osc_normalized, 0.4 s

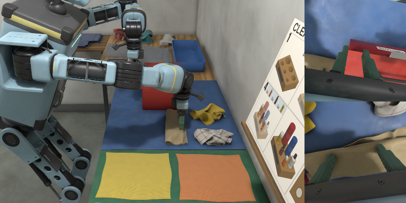R 598 -62 34, 0 -1 -100, -3 -100 1, 85. L 383 108 195, -1 -1 -100, 6 100 -1, 29. Base. Camera 473 -1208 769, 0 87 -48, 100 0 0

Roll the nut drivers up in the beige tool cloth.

[0.088, -0.003, 0.002, 0.000, 0.000, 0.000, -0.55, 0.000, 0.000, 0.000, 0.000, 0.000, 0.000, 0.47, 0.000, 0.000, 0.000]
